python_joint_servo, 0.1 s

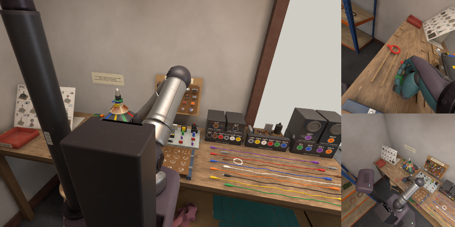R joints 9 63 40 103 10 24 -82, 397 275 31, -21 0 -98, 0 100 0, 3, tips 17 33 107, 19 58 108, 7 44 66, -10 42 59, -21 40 54. Torso joints 684. Base. Camera -335 -149 708, 87 16 -46, 20 -98 3
arm.servo_j([0.154, 1.094, 0.696, 1.791, 0.170, 0.412, -1.431])
arm.gripper.move(0.003)
arm.move_thumb(0.017, 0.033, 0.107)
arm.move_index(0.019, 0.058, 0.108)
arm.move_middle(0.007, 0.044, 0.066)
arm.move_ring(-0.010, 0.042, 0.059)
arm.move_little(-0.021, 0.040, 0.054)
torso.move(0.684)
base.move(0.000, 0.000, 0.000)

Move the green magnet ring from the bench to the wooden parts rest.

arm.servo_j([0.159, 1.106, 0.695, 1.818, 0.196, 0.320, -1.405])
arm.gripper.move(0.000)
arm.move_thumb(0.017, 0.035, 0.106)
arm.move_index(0.019, 0.054, 0.106)
arm.move_ring(-0.010, 0.041, 0.059)
arm.move_little(-0.021, 0.041, 0.054)
